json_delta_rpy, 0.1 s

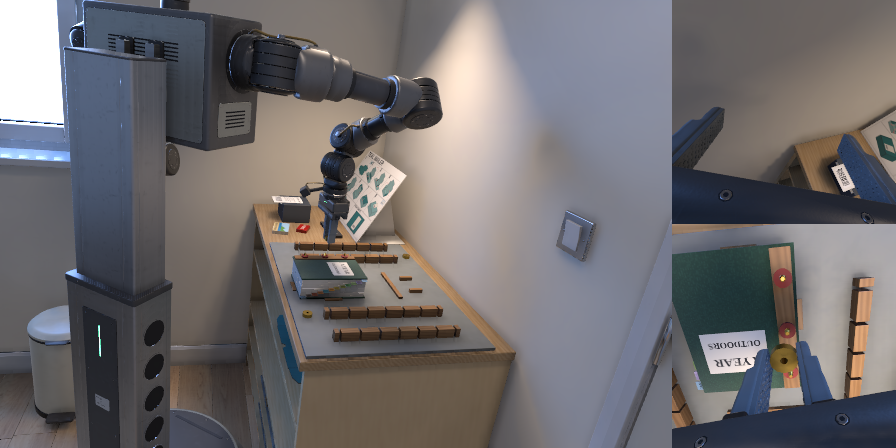R 369 -292 142, 0 0 -100, 67 75 0, 24. L 585 342 435, 85 20 -49, 24 -97 2, 110. Base. Camera -857 -837 652, 87 37 -33, 43 -89 12

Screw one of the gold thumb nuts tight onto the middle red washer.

{"right": {"position": {"x": -0.9, "y": 0.3, "z": -1.2}, "rotation": {"roll": -0.3, "pitch": 0.0, "yaw": 0.7}, "grip": 0.00}}
